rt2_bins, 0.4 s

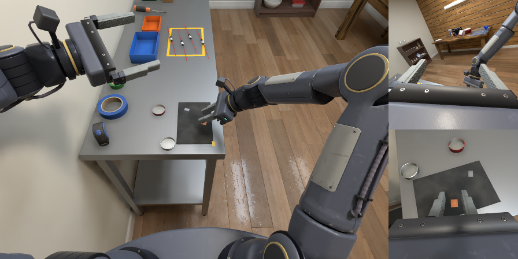R 542 -78 45, 22 69 -69, 95 -30 0, 33. L 457 72 391, 46 -88 -7, -83 -41 -38, 110. Camera 46 -6 635, 59 -5 -80, -8 -100 0

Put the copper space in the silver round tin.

0 127 126 113 128 126 123 203 128 128 128 128 128 128 0
